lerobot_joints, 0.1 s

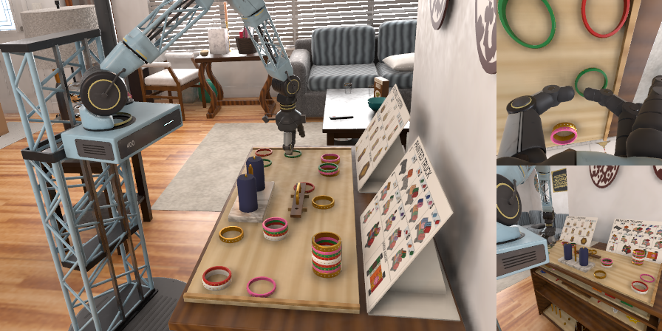R joints -43 49 11 105 -8 21 -43, 457 541 46, -2 13 -99, -17 98 13, 14, tips 0 -20 158, 30 124 157, 0 17 160, -30 118 163. Torso joints 575. Base. Camera 1045 -1045 723, -41 82 -40, 91 41 -7
{"j1.pos": -43.0, "j2.pos": 48.9, "j3.pos": 11.0, "j4.pos": 105.3, "j5.pos": -7.6, "j6.pos": 21.3, "j7.pos": -42.9, "grip.pos": 9, "thumb_x.pos": 0.0, "thumb_y.pos": -20.3, "thumb_z.pos": 158.4, "index_x.pos": 30.3, "index_y.pos": 124.3, "index_z.pos": 157.3, "middle_x.pos": 0.0, "middle_y.pos": 17.3, "middle_z.pos": 160.0, "ring_x.pos": -30.3, "ring_y.pos": 118.1, "ring_z.pos": 162.8, "t1.pos": 574.7, "forward.pos": 0.0, "left.pos": 0.0, "turn_left.pos": 0.0}

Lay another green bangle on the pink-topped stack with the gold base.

{"j1.pos": -42.9, "j2.pos": 49.0, "j3.pos": 11.1, "j4.pos": 105.2, "j5.pos": -7.5, "j6.pos": 21.5, "j7.pos": -42.9, "grip.pos": 10, "thumb_x.pos": 0.0, "thumb_y.pos": -20.2, "thumb_z.pos": 158.4, "index_x.pos": 30.3, "index_y.pos": 123.9, "index_z.pos": 157.5, "middle_x.pos": 0.0, "middle_y.pos": 17.7, "middle_z.pos": 159.9, "ring_x.pos": -30.3, "ring_y.pos": 123.2, "ring_z.pos": 158.7, "t1.pos": 574.7, "forward.pos": -0.1, "left.pos": 0.0, "turn_left.pos": 0.0}
